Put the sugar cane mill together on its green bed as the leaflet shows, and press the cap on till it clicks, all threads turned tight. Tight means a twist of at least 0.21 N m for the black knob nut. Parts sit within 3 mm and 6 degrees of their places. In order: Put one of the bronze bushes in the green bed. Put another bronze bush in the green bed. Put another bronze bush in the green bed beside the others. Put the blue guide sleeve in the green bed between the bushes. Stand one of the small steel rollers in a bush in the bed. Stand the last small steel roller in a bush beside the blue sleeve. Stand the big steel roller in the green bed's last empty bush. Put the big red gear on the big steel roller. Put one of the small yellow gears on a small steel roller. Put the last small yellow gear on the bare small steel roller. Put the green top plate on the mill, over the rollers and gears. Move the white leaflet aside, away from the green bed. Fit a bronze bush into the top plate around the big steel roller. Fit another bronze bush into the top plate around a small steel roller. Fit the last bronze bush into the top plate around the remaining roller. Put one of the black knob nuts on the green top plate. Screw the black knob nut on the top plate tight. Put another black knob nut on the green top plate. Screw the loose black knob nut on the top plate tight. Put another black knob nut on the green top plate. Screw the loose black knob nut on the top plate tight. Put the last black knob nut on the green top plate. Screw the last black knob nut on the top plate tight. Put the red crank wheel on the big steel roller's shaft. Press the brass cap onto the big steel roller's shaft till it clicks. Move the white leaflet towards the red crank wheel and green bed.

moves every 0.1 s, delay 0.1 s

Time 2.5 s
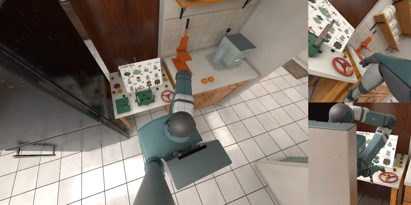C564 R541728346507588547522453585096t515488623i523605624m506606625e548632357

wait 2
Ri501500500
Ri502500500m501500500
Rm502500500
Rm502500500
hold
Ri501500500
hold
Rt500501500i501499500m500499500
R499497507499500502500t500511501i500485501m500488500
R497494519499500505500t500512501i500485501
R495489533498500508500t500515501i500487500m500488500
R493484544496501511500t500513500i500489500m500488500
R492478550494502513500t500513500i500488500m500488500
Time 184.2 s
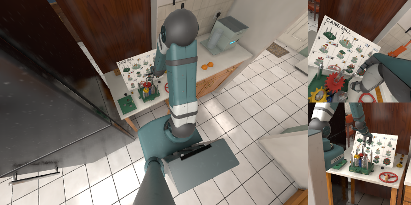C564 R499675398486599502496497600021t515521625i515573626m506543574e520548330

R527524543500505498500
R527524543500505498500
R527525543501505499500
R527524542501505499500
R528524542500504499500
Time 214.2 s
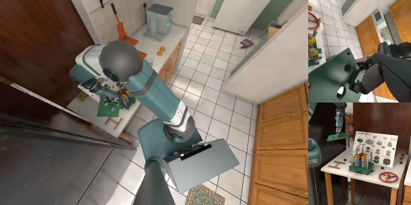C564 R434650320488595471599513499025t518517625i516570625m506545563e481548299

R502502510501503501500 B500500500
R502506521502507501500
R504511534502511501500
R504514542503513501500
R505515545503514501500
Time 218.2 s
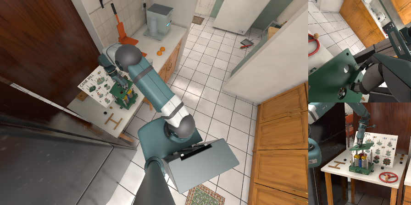C564 R439672364479598493587516453025t517517625i516570625m506545563e478569326

R501504500
R501504500
R501504501
R501503501
R501503501
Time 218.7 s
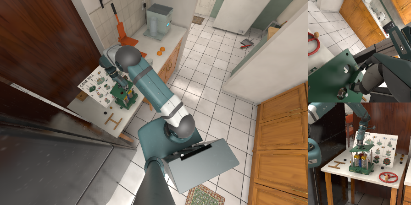C564 R439676364479598493587515453025t517517625i516570625m506545563e477570327

R501503501
R501503501
R501503501
R501504500
R501504500t499529492i503473491
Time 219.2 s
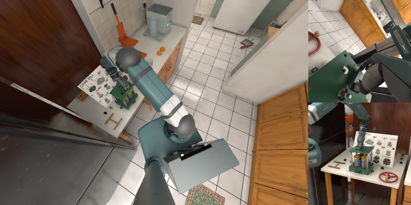C564 R439679365479597493587516453025t517517625i516570625m506545563e477572328

R500504500
R500503500501499501500
R500503500
R501503500
R501504500
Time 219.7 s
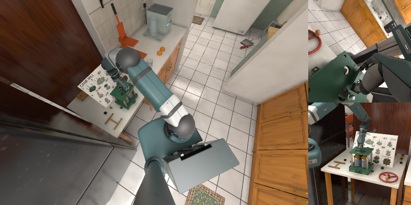C564 R439681365478597493587516453025t516517625i516571625m506545563e477574329

R500504500
R500504499
R500504499
R500504500
R500503500
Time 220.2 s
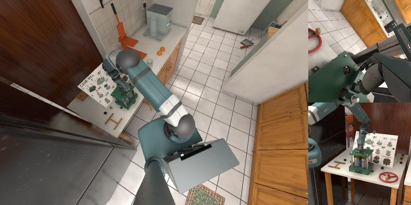C564 R439685365478597493587516453025t516517625i516571625m506545563e476576329

R500503500
hold
hold
R500499499
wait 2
R500501500500500500500t501516497i502485496
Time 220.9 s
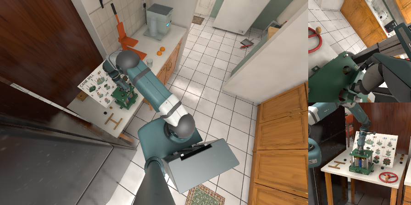C564 R439686365478597493587516453025t516517625i516571625m506545563e475577330

Rt500502500i500499500
Rt500498500i500502500
Rt500496500i500504500
Rt500495500i500507500m500499502
Rt500497500i500507500m500498506
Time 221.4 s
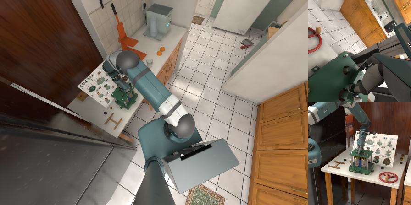C564 R439686365479597493587516453030t516514625i516573625m506545563e475577330

Rt499499499i499508500m500498507
R501501500m500499507
Ri500506500m500500506
Rt499500500i500505500
R500496500
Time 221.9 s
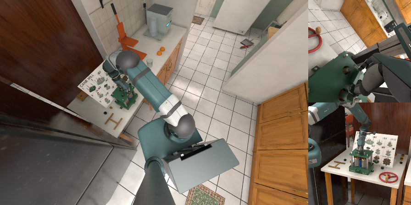C564 R439686365478597493587516453032t515514624i515579625m506543572e475577330

R500485500i500504501
R500472500t500502500i500498500
R501461500t501507500i501491500m500500499
R501459500t501513498i501484498m500500497
R501464500t500499500i500499500m500500501
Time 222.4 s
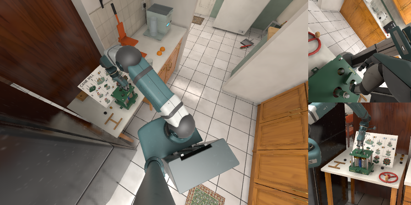C564 R439672365478597493587516453023t515520624i516574625m506543573e478568327

R500475500
R500488500
hold
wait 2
Ri500501500
Rt500494501i501508501m499501509
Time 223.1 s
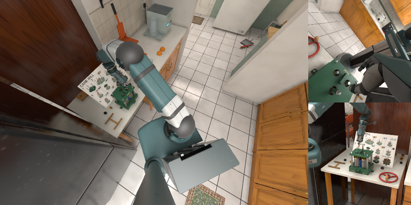C564 R439665365478597493587516453030t515516624i515578625m506543574e480565325

Rt500484501i504516501m498512532
Rt501479500i507523499m499541547
Rt501479498i506520498m501554539
Rt500485498i505512498m502549520
Ri503505499m502527503
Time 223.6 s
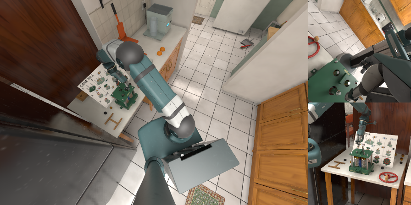C564 R439665365478597493587516453086t515493624i522604625m505586624e480565325

Rm501514500
hold
R498499500499496502500t500510501i500488501m500488500
R493497499497489505500t500517501m500488500
R487495498496481510500i500487500m500488500
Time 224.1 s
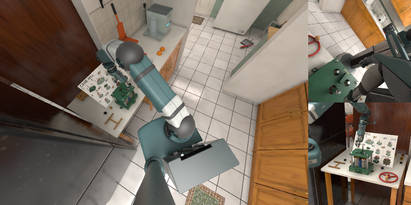C564 R438665365476596490589518459084t515496624i524596626m507595625e480565325

R482493497494472514500t500513500i500489500m500488500
R479491497493466516500t500514500i500488500m500488500
R478490498493464516500t500515500i500487500m500488500
R478490499494464516500t500513500i500488500m500488500
R478490499495463515500t500501500i500499500m500499500
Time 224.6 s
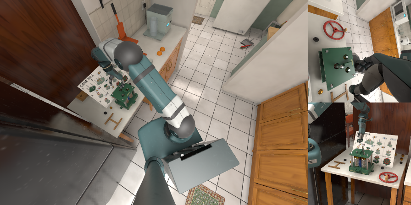C564 R428661363466587465593538504050t515516624i524580625m507581625e479564323

R478490499496463515500t501508499i500496500m500495499
R478490499497462514500t500502500i500496500m500496500
R478490499497463513500i500495500
R479491499498464512500t500501500i500498500m500499500
R481492499499467510500t501513498i499494499m500494499
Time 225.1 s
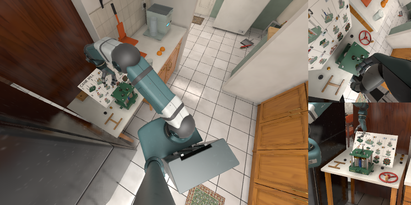C564 R417655361479577439560559554037t515521624i524573625m507573625e477565322

R484493499499473508500t500502500i500498500m500498500
R489495499500481505500t500497500i500499500m500499500
R495497500500491503500t499493501i501502500
hold
Ri500501500
